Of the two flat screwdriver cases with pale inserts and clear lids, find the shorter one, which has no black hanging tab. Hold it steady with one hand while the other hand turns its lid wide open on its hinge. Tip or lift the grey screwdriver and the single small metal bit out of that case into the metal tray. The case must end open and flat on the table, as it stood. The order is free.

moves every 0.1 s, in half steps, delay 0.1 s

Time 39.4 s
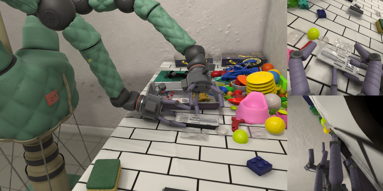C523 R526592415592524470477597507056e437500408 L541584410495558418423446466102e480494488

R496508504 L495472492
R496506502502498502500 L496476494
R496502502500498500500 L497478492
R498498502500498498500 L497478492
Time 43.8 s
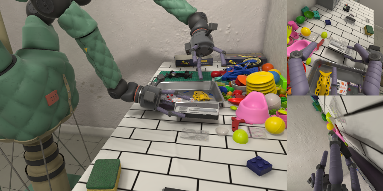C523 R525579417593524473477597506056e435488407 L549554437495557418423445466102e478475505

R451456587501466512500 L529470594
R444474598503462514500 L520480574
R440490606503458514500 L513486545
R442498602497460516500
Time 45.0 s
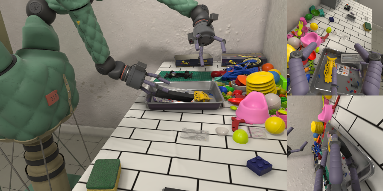C523 R512578446589544486465545418056e432473422 L554550452495557418424445466102e478477511

R494488506408466517500
R494484504415466514500
R492484501421464508500
R494484500423464504500
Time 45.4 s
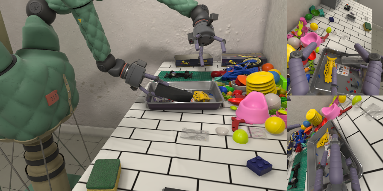C523 R511576446589543482481497402056e433472425 L554550452495557418424445466102e478477511

R492490503426464502500
R491494507428466501500
R491494509428466499500
R493490510428466497500
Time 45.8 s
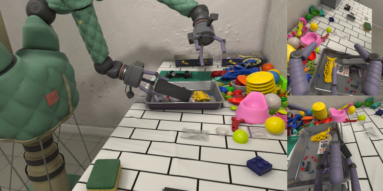C523 R510575447592536483500457410056e434474426 L554550452495557418424445466102e478477511

R493490508430466497500
R494492506436468497500
R494494504454478499500
R496494502474488498500
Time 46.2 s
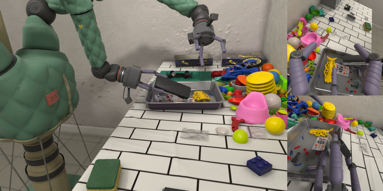C523 R509574449595529488514428432056e435476425 L554550452495557418424445466102e478477511

hold
hold
R498496498
hold
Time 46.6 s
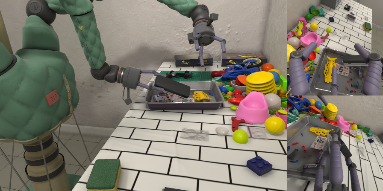C523 R509574449595528489514425436056e435476425 L554550452495557418424445466102e478477511

hold
hold
hold
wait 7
R500490498522510500500
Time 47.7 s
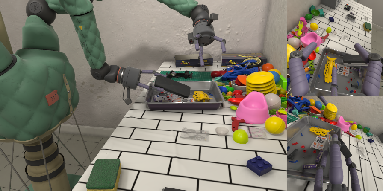C523 R509574449595528489514425436056e435476425 L554550452495557418424445466102e478477511

R500482496542520501500
R502478494562528501500
R503480490568532501500
R503484488572534501500
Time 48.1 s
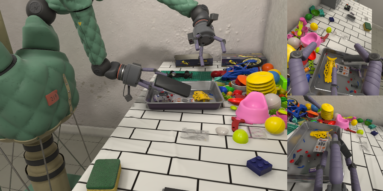C523 R510572448593533485506446416056e433472426 L554550452495557418423445466102e478477511

R503484488572536501500
R503486490572536501500
R504486494572534499500
R504490496575534496500
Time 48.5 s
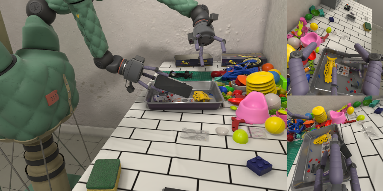C523 R511570446589541482487483402056e432468425 L554550452495557418424445466102e478477511

R504492496577534492500
R502496494583536488500
R501498492588534483500
R499500490592532481500
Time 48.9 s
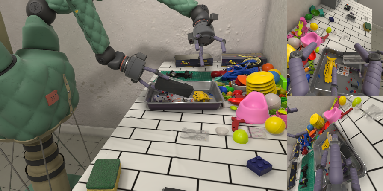C523 R512570446588544484469529409056e430466423 L554550452495557418424445466102e478477511

R499502488594530481500
R502502480594530479500
R504502470592530477500
R514502445586536472500
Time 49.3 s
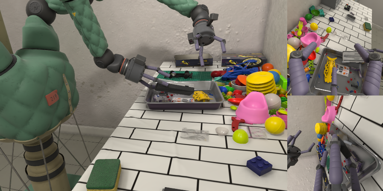C523 R512571443591541491461572443056e429469417 L554550452495557418424445466102e478477511

R524500422581540468500
R534502400569546465500
R536508390555546466500 L496498496500500498492
R536528394542544469500 L491502483500502496500
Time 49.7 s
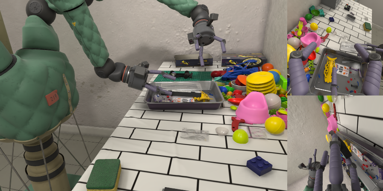C523 R518572429594530484468594486056e430476410 L554550452495557418423445466102e478477511

R531552406534538474500 L484510467501504492476
R519582435521528484500 L474518444499508486500
R509596465513516491500 L469526427499510482464
R499584486 L464534415500510480500
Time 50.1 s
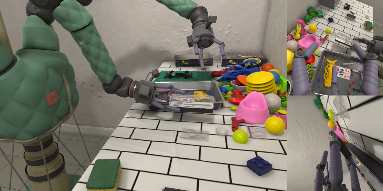C523 R522583417593523471478597506056e434491408 L552553445496557418419450469080e478476509

R496556498 L463542411500510480482
R496530500 L463550411499506484500
R498514500500500500520 L464558415499504488500
R498506500 L470562423
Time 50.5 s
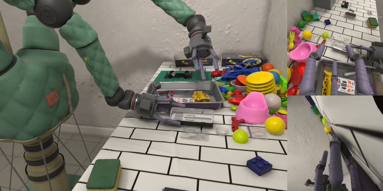C523 R522591417593523471479597507056e435499408 L546561430498557418413458473062e478476502

L475560432
R498494500 L480552444
R498490500 L483540457
R496490500 L488524473
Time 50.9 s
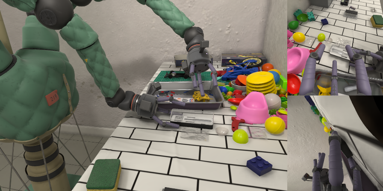C523 R522591417593522471479597507076e435499409 L543571420498557418413459473062e479482496

hold
R498494500 L496500496500500500500
hold
hold
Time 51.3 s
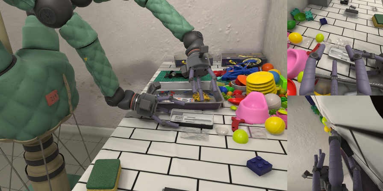C523 R522590417593523471479597507076e435498409 L542572419498557418413459474062e479483495

hold
R498500500500500500486 L496504498
R498504500500500500460 L496512496
R498506500500500500460 L494524494
R498504498500500500460 L495532492
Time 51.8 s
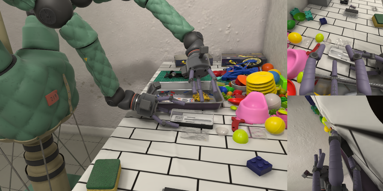C523 R522591417593523471479597507076e435499409 L542574418498557418413459474062e480485495

L493538489
R498498498500500500460 L491540487
R498498500500500500460 L489534481
R498498500500500500460 L488524477
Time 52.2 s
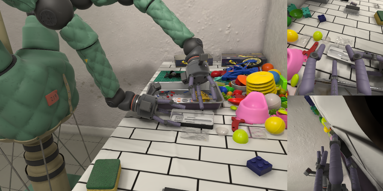C523 R522591417593523470479597507056e436499409 L542580417498557418413459474062e480490493

R498500500500500500460 L488506475
R496502500500500502500 L490492477
L491484481
R496504502 L493482485
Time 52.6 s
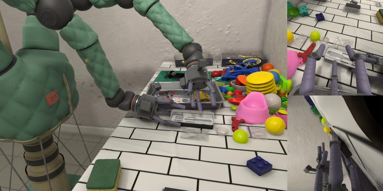C523 R522591417593523470479597507056e436499409 L540582413498557418413459474062e480490491

R496502502 L495482488
R498502502500498502520 L497484492
R498498502500498500500 L496488494
R498496502
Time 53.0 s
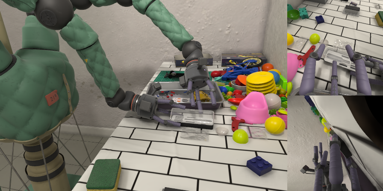C523 R522591417593523470478597507056e436499409 L540580411498557418413459473062e480489490

R498490500
R496488500 L498496500
R496490500
hold
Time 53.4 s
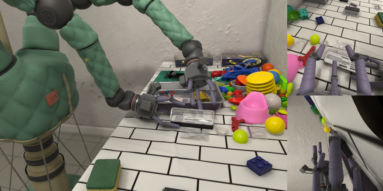C523 R522591417593523471478597507076e435499408 L540579411498557418413459474062e480488490

hold
hold
hold
hold
R479490506498500500500
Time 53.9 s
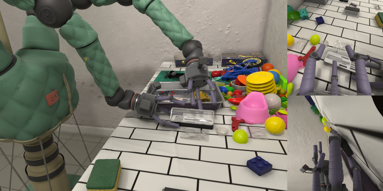C523 R522590417593523471478597507076e435498408 L540579411498557418413459474062e480488490

R461486513496498502466
R442484522492492503500
R438486527485488507460
R447490532479482510460
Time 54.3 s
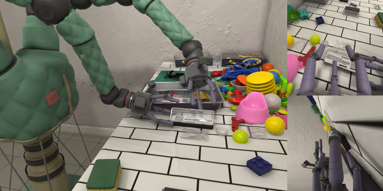C523 R515588420593523473476597502074e433495409 L540579411498557418413459474062e480488490

R463496539473478512460
R481500543471474512460
R493502542473476512460
R506502527481484509464
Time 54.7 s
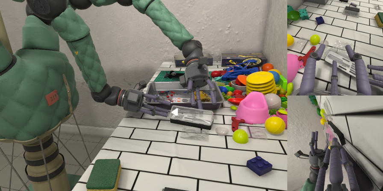C523 R510589426595526481471594484027e432492410 L540579411498557418413459474062e480488490

R517500507
R529502490
R536504481
R536506477
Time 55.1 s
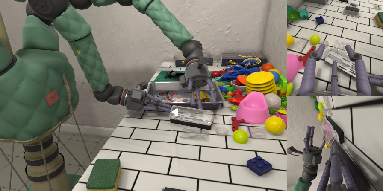C523 R514589426595527483469593479002e433493409 L540579411498557418413459474062e480488490

R532508476
R519512483502498504500
R507518490501498508500
R496522498501500512500
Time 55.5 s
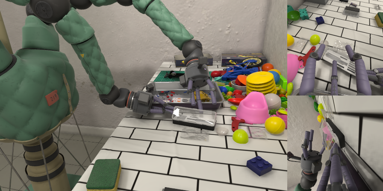C523 R519591423595528484469593479002e435494407 L540579411498557418413459473062e480488490

R490528501501500512500
R488530501501500512500 L498494496
L497490492
L493484483
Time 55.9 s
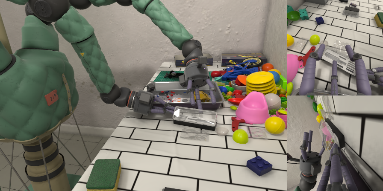C523 R519591423594530484468592479002e435494407 L539579411498557418413459474062e480488490

R488530501501500510500 L492478475
L489476465
L485476457
L484482451
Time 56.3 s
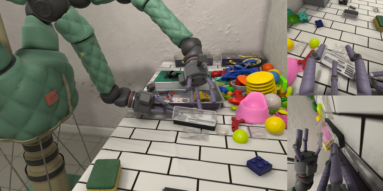C523 R519591423594530484468592480002e435494406 L538576406498557418413459474062e479486487

L484492449
L484504451
L485516455
L487526461
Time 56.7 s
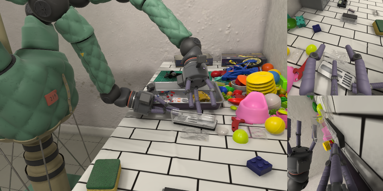C523 R519591423594530484468592480002e435494406 L535576398498557418413459473062e478486483

L488534467
L492536477
L495534484
L497526490
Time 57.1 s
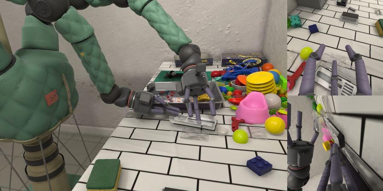C523 R519591423594530484468592480002e435494406 L534582393498557418413459474062e478491479

L498518494
hold
hold
hold
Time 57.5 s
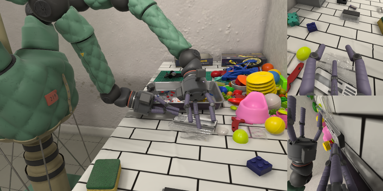C523 R519591423594530484468592480002e435494406 L534584393498557418413459474062e478493478

hold
hold
L500500500
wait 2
R488524501499500508500 L503482508
R490518501500500506500 L505460516500500500504
R494510502498500500500 L508432533
R496500502498500498500 L508412549500500500514
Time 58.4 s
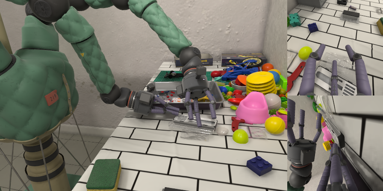C523 R519591423594529484468593480002e435494407 L535580395498557418413459473063e478489480

R494492502498500498500 L507406569
R486482503500500500510 L508406583500502500513
R459468511500500500506 L505408593
R431452517500500498536 L503412596500502500514
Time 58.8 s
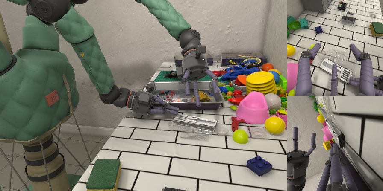C523 R518589424595528484469593479002e434493407 L536565407498557418413459474088e477475490

R407442515500500500500 L503418594
R399436504500500502540 L501426586500500500508
R403432489501500508540 L503440572
R405432477505502514540 L500452556
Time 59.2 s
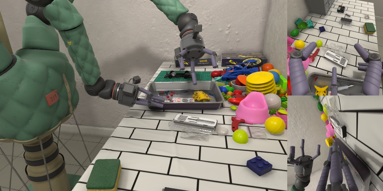C523 R502580425594529484468592479028e428481406 L537553422498557418413459474102e474465500

R414434469506502521540 L499470534
R422438468508502525540
R436446471508500523540
R450458476508500521540
